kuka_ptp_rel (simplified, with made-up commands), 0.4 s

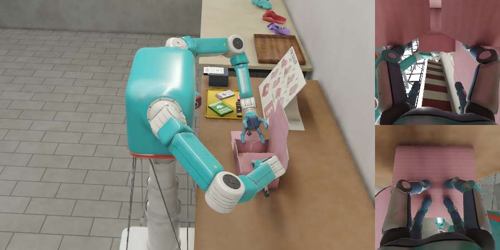R joints 50 67 -67 111 -66 42 75, 395 -168 101, -1 73 -68, -73 46 51, 37, tips 0 -25 123, 25 0 123, 0 25 123, -24 0 123. L joints 77 48 -118 99 -125 -45 148, 397 46 125, 2 -100 -9, 71 8 -70, 106, tips 0 60 123, 61 0 124, 0 -59 123, -60 0 123. Torso joints 465. Base. Camera 91 -1432 1174, 1 83 -56, 100 1 2

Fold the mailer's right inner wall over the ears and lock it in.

R: PTP_REL {A1 11.07, A2 -3.89, A3 -9.00, A4 2.66, A5 -17.79, A6 5.48, A7 22.01}
R: GRIP(36.9)
L: PTP_REL {A1 0.03, A2 -0.06, A3 0.03, A4 -0.02, A5 0.04, A6 0.07, A7 0.03}
L: GRIP(113.9)
L: SET_thumb({thumb_x 0.0, thumb_y 1.2, thumb_z 0.6})
L: SET_index({index_x -1.2, index_y 0.0, index_z 0.0})
